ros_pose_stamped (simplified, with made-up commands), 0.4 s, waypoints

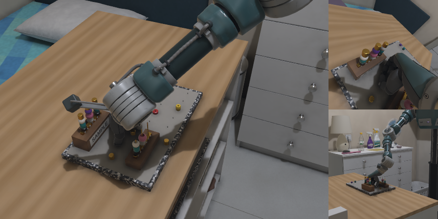R 609 -12 11, 13 8 -99, 50 -87 0, 4, tips 17 32 106, 18 58 107, 7 43 73, -10 41 65, -21 39 59. Base. Camera 276 401 571, 33 -66 -68, -90 -45 -1
pose: {position: {x: 0.6088, y: -0.0121, z: 0.0110}, orientation: {x: -0.964, y: -0.256, z: -0.075, w: 0.020}}
gripper: {position: 0.0037}
thumb: {thumb_x: 0.0172, thumb_y: 0.0319, thumb_z: 0.1058}
index: {index_x: 0.0184, index_y: 0.0580, index_z: 0.1074}
middle: {middle_x: 0.0067, middle_y: 0.0432, middle_z: 0.0729}
ring: {ring_x: -0.0096, ring_y: 0.0406, ring_z: 0.0652}
little: {little_x: -0.0211, little_y: 0.0390, little_z: 0.0585}
base: {forward: 0.0000, left: 0.0000, turn_left: 0.000}

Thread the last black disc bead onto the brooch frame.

pose: {position: {x: 0.6083, y: -0.0113, z: 0.0144}, orientation: {x: -0.964, y: -0.256, z: -0.074, w: 0.020}}
gripper: {position: 0.0002}
thumb: {thumb_x: 0.0173, thumb_y: 0.0335, thumb_z: 0.1062}
index: {index_x: 0.0187, index_y: 0.0556, index_z: 0.1065}
middle: {middle_x: 0.0067, middle_y: 0.0432, middle_z: 0.0701}
ring: {ring_x: -0.0096, ring_y: 0.0406, ring_z: 0.0625}
little: {little_x: -0.0210, little_y: 0.0389, little_z: 0.0576}
base: {forward: -0.0004, left: -0.0005, turn_left: 0.000}
